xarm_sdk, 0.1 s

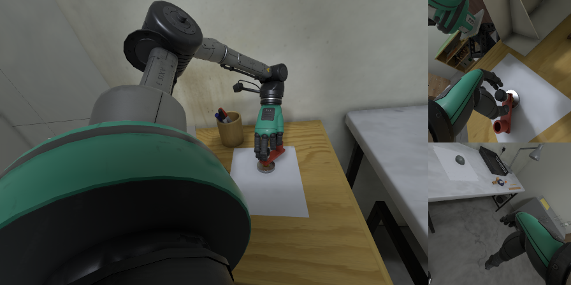R 409 -331 265, 0 0 -100, 100 0 0, 96, tips 15 -12 123, 21 106 124, 4 106 125, -13 107 122, -28 104 102. L 385 490 53, -1 1 -100, 69 72 0, 47, tips 15 -16 125, 23 -77 125, 7 -78 125, -10 -40 65, -21 -39 58. Base. Head 67 32. Camera 130 83 461, 20 78 -59, 90 -39 -20
right.set_servo_cartesian([409.5, -330.5, 265.1, -180.0, 0.0, 90.0])
right.set_gripper_position(850)
right.move_thumb(14.9, -12.0, 123.1)
right.move_index(21.1, 105.6, 124.2)
right.move_middle(3.9, 106.3, 125.3)
right.move_ring(-12.6, 106.7, 121.6)
right.move_little(-28.2, 104.3, 102.2)
left.set_servo_cartesian([385.5, 489.5, 53.1, 180.0, -0.6, 136.4])
left.set_gripper_position(416)
left.move_thumb(14.7, -15.5, 124.5)
left.move_index(23.4, -77.4, 125.1)
left.move_middle(6.6, -77.6, 124.9)
left.move_ring(-9.6, -40.1, 64.8)
left.move_little(-21.2, -39.3, 58.2)
base.move(0.0, 0.0, 0.0)
head.move(67.3, 32.1)

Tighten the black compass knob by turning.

right.set_servo_cartesian([409.3, -330.7, 264.9, -180.0, 0.0, 90.0])
left.set_servo_cartesian([384.8, 489.9, 52.7, 179.9, -0.1, 164.4])
left.set_gripper_position(408)
left.move_thumb(14.8, -15.7, 124.5)
left.move_index(23.4, -77.5, 125.1)
left.move_middle(6.6, -77.7, 124.8)
left.move_ring(-9.7, -40.1, 65.0)
left.move_little(-20.9, -38.7, 59.5)
base.move(0.1, -0.1, 0.0)
